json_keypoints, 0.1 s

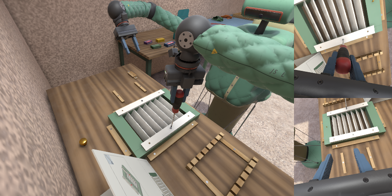R 677 -293 252, -6 66 -75, 100 9 0, 52. L 704 90 222, 0 0 -100, -89 46 0, 29. Camera 990 320 532, -42 -62 -67, -84 54 3
{"right": {"points": [684.6, -372.1, 341.8, 641.0, -296.3, 251.9, 713.0, -289.8, 251.6]}, "left": {"points": [704.1, 89.7, 342.2, 682.2, 101.2, 222.3, 725.4, 79.0, 222.1]}}

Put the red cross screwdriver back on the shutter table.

{"right": {"points": [684.1, -372.4, 342.1, 640.5, -296.6, 252.3, 712.4, -290.0, 252.0]}, "left": {"points": [701.8, 83.5, 357.8, 692.4, 80.9, 237.7, 711.4, 74.5, 238.1]}}
